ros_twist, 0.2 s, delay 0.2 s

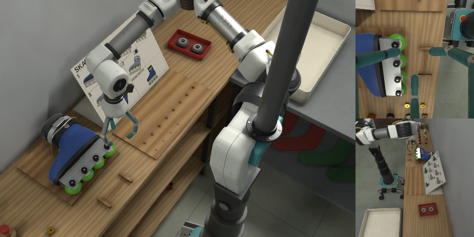R 438 27 205, 1 0 -100, -87 49 -1, 60, tips 0 -36 199, 31 18 199, -31 18 199. Base. Camera -178 689 1487, 30 -52 -80, -84 -55 4

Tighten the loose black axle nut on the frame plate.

twist: {linear: {x: -0.023, y: 0.001, z: 0.033}, angular: {x: 0.00, y: 0.00, z: 0.00}}
gripper: {position: 0.060}
thumb: {thumb_x: 0.000, thumb_y: 0.000, thumb_z: 0.000}
index: {index_x: 0.000, index_y: 0.000, index_z: 0.000}
middle: {middle_x: 0.000, middle_y: 0.000, middle_z: 0.000}
cmd_vel: {linear: {x: 0.000, y: 0.000}, angular: {z: 0.00}}
